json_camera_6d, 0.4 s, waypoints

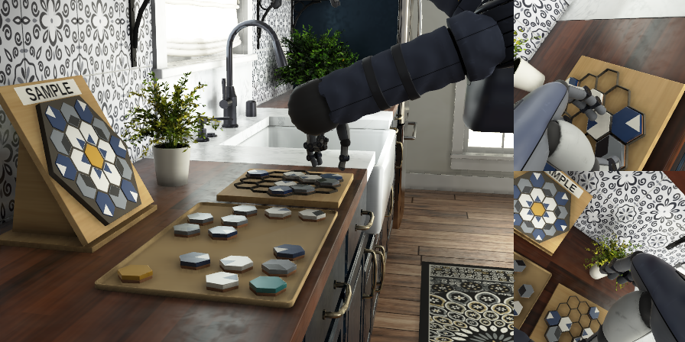R 92 -327 1297, 0 98 21, -96 -6 28, 96, tips 15 -12 123, 21 106 124, 4 106 125, -13 107 122, -28 104 102. L 163 -20 1527, 0 98 21, 72 15 -68, 55, tips 15 -12 124, 24 -81 125, 7 -82 126, -10 -40 65, -22 -40 57. Camera 1283, 0 -98 -21
{"right": {"position": [0.092, -0.327, 1.297], "rotation": [-0.284, 0.201, -0.938, -0.959, -0.057, 0.278], "gripper": 0.096, "thumb": [0.015, -0.012, 0.123], "index": [0.021, 0.106, 0.124], "middle": [0.004, 0.106, 0.125], "ring": [-0.013, 0.107, 0.122], "little": [-0.028, 0.104, 0.102]}, "left": {"position": [0.163, -0.020, 1.527], "rotation": [0.697, -0.155, 0.700, 0.717, 0.149, -0.681], "gripper": 0.055, "thumb": [0.015, -0.012, 0.124], "index": [0.024, -0.081, 0.125], "middle": [0.007, -0.082, 0.126], "ring": [-0.010, -0.040, 0.065], "little": [-0.022, -0.040, 0.057]}}

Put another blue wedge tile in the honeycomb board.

{"right": {"position": [0.092, -0.327, 1.295], "rotation": [-0.283, 0.202, -0.937, -0.959, -0.057, 0.278], "gripper": 0.096, "thumb": [0.015, -0.012, 0.123], "index": [0.021, 0.106, 0.124], "middle": [0.004, 0.106, 0.125], "ring": [-0.013, 0.107, 0.122], "little": [-0.028, 0.104, 0.102]}, "left": {"position": [0.128, 0.006, 1.383], "rotation": [0.714, -0.149, 0.684, 0.701, 0.153, -0.697], "gripper": 0.055, "thumb": [0.015, -0.012, 0.124], "index": [0.024, -0.081, 0.125], "middle": [0.007, -0.082, 0.126], "ring": [-0.010, -0.040, 0.066], "little": [-0.021, -0.039, 0.060]}}
